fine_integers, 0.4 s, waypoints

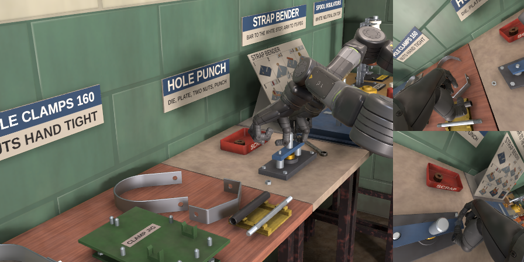R 519 -110 59, 0 0 -100, 63 -78 0, 4, tips 18 33 106, 19 60 108, 7 44 64, -10 41 57, -22 41 52. L 536 190 152, 0 0 -100, -100 0 0, 14, tips 18 -26 106, 17 -67 107, 6 -44 75, -10 -40 66, -21 -39 60. Base. Camera 247 1334 606, 37 -87 -33, -92 -38 -4
51905,-11027,5927,-29603,-10415,-32,413,1763,3273,10627,1902,5966,10794,669,4406,6355,-1006,4136,5685,-2155,4093,5159,53555,19003,15188,22166,-22237,41,1449,1766,-2598,10624,1737,-6742,10734,607,-4351,7454,-982,-3990,6565,-2140,-3933,5991,0,0,0

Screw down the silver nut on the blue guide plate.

51800,-10764,5822,-31332,-2571,13,448,1765,3127,10625,1958,6027,10808,668,4388,6407,-1022,4152,5659,-2093,4041,5199,53577,19042,15232,22160,-22239,47,1453,1719,-2600,10574,1733,-6749,10737,598,-4340,7415,-988,-4024,6537,-2123,-3932,6009,5,5,3
